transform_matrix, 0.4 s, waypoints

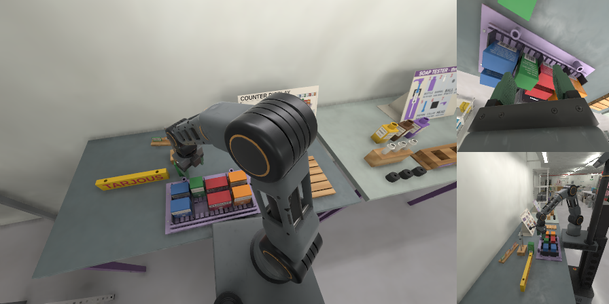R 379 254 161, -1 0 -100, 68 -73 0, 66. Base. Camera 14 157 709, 61 -8 -79, -13 -99 0
matrix: 0.732 0.681 -0.010 0.379 0.681 -0.732 -0.004 0.254 -0.010 -0.004 -1.000 0.161; gripper: 0.066
base: 0.000 0.000 0.000

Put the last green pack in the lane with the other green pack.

matrix: 0.987 0.160 0.000 0.450 0.160 -0.987 0.004 0.313 0.000 -0.003 -1.000 0.150
